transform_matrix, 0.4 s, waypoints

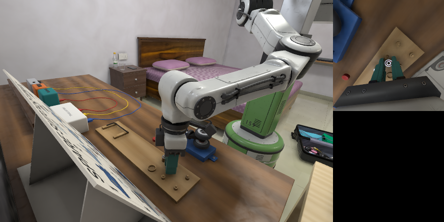R 858 188 26, 0 0 -100, 51 86 0, 20. Camera 1093 461 370, -54 -72 -44, -82 57 7
matrix: -0.861 0.509 0.002 0.858 0.509 0.861 0.000 0.188 -0.002 0.001 -1.000 0.026; gripper: 0.020

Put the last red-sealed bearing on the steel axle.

matrix: -0.800 0.600 0.003 0.841 0.600 0.800 -0.003 0.186 -0.004 0.000 -1.000 0.100; gripper: 0.000
